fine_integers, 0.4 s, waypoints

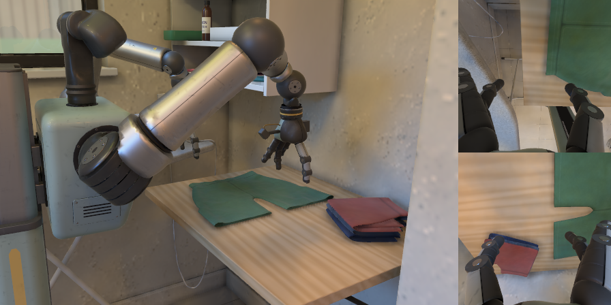R 573 -92 154, 7 1 -100, -3 100 0, 105, tips 0 -63 146, 23 100 132, 0 60 147, -23 100 132. L 442 331 126, 8 1 -100, 2 -100 -1, 105, tips 0 63 146, 23 -101 130, 0 -60 147, -23 -101 130. Camera -87 -996 499, 44 86 -26, 89 -46 1
57316,-9198,15382,-513,30729,60,10532,0,-6295,14557,2303,9975,13175,0,6008,14707,-2303,9975,13175,44154,33110,12626,-31317,-270,-1330,10544,0,6294,14557,2303,-10143,13032,0,-6019,14691,-2303,-10143,13032

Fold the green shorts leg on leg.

60906,-6583,14493,-1082,29689,200,7908,0,-5182,14515,2303,10280,12876,0,4305,14637,-2303,10280,12876,47677,32062,11052,-31107,-646,-3192,7950,0,5301,14473,2303,-10289,12929,0,-4233,14689,-2303,-10289,12929
